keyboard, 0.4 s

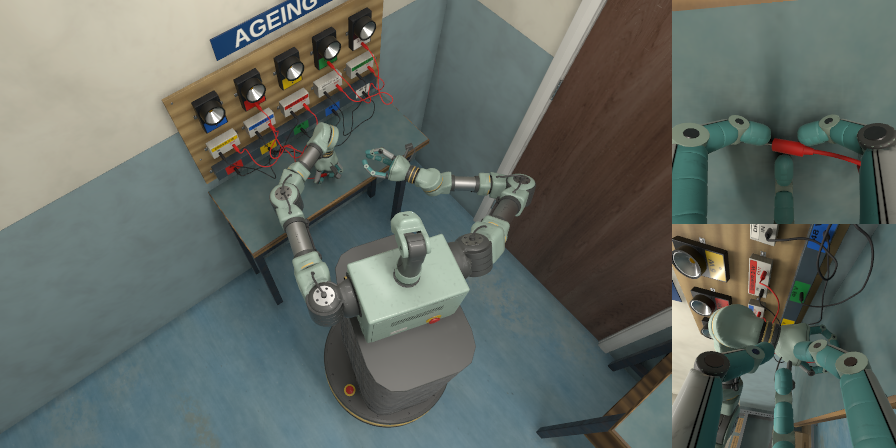R 67 1349 940, -89 0 45, -12 97 -23, 22, tips 0 -19 147, 17 9 147, -16 9 147. L -95 1494 958, -7 100 -4, -48 -6 -87, 28, tips 0 22 132, 19 -11 132, -19 -11 132. Base. Camera 2298, -3 89 45, 100 3 0

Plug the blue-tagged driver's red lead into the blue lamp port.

L> f3 w1 x14 thumb 0 -3 0 index -4 2 0 middle 4 3 0
